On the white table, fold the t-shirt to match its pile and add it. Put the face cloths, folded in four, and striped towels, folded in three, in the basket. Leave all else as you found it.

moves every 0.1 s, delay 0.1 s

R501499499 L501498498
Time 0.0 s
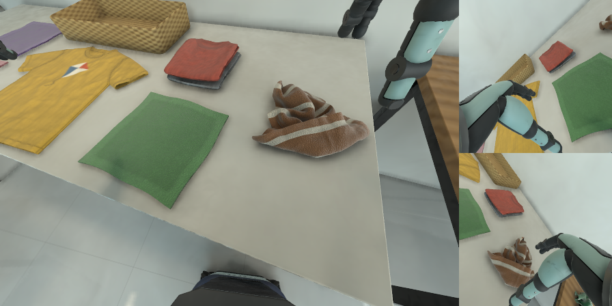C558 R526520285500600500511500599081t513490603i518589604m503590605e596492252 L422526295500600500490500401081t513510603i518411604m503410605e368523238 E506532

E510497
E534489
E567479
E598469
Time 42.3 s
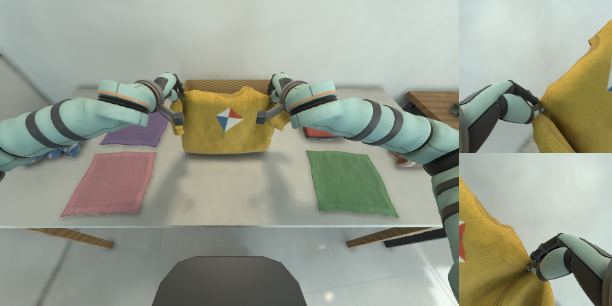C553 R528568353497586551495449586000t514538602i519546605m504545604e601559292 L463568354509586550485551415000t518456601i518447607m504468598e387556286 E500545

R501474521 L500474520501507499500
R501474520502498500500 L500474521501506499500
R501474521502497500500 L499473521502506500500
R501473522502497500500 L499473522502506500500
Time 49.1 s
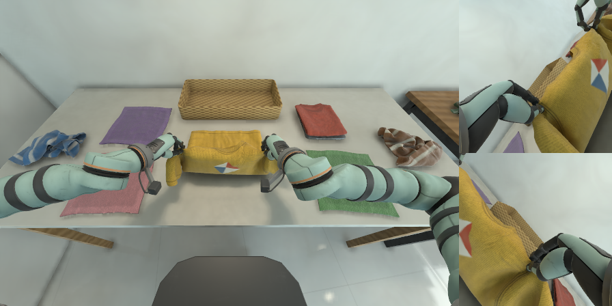C553 R526602325492592539483460590000t514538602i519546605m504545604e608580278 L460602325518592536460540418000t518455601i518447607m504468598e373570263 E500545

R500500498
hold
hold
hold
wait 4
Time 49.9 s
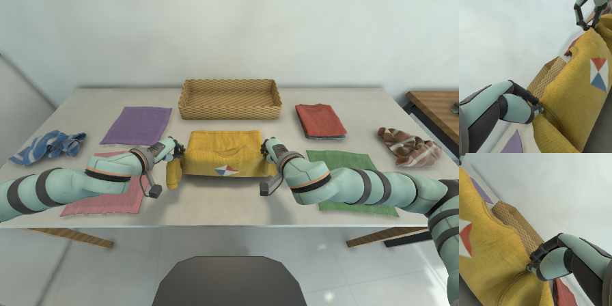C553 R526603324492592539483461590000t514538602i519546605m504545604e608580278 L460603324517592535459539418000t518455601i518447607m504468598e373571263 E500545

R501501497500499500500 L501501497
R502504494500498500500 L502503495500501500500
R504507491500497499500 L503506492500502500500
R505509489500496500500 L503509489500503500500
R505511487500495500500e511495489 L504511486500503500500
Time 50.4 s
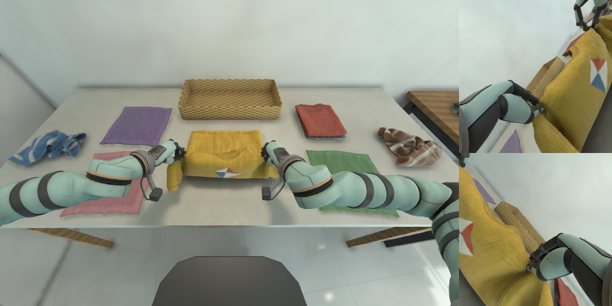C553 R527606321492592538479461590000t514538602i519546605m504545604e611580275 L461605322518592535458539418000t518455601i518447607m504468598e373573261 E500545

R505513485499494500500 L505513485500503500500
R504513484499494500500e511503483 L505513485500504500500
R503513484500494500500e505534463 L505513485500504500500
R504512484499494499500e493566436 L505512484499503501500
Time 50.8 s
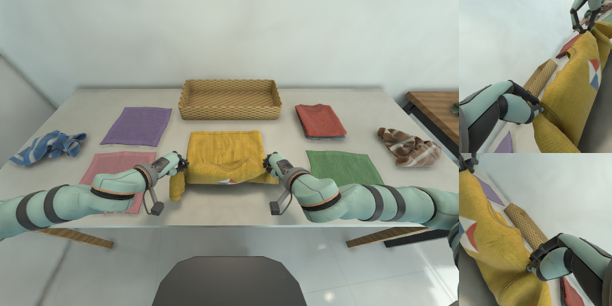C553 R528612315488592537471461588000t514538602i519546604m504545604e615586265 L463612316520592534453539421000t518455601i518447607m504468598e373577257 E500545

R506512484498495499500e476576421 L505512483498502501500
R507512484498495499500e455572415 L505511483497501501500
R507512484497495498500e432564415 L505511484497500502500
R507512484497495498500e411550422 L506511484497500502500e511534481
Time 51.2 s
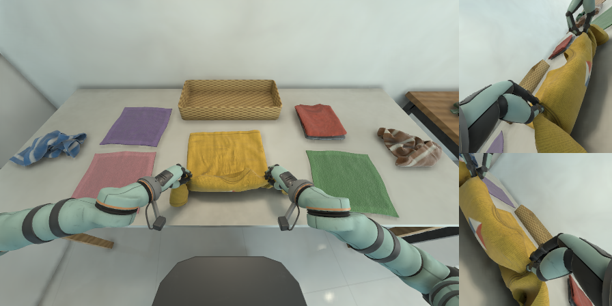C553 R530618309486594532463465586000t514538602i519546604m504544604e595617229 L465618309519593530451536421000t518455601i518447607m504468598e374582255 E500545

R506513483497495498500e395531433 L506512483497500502500e525563454
R505513483498495498500e411513453 L504512483497500502500e537568441
R503512483498495498500e453500471 L502512484498500502500e540554443
R503513484498496498500e493495479 L503513485499500502500e530532456
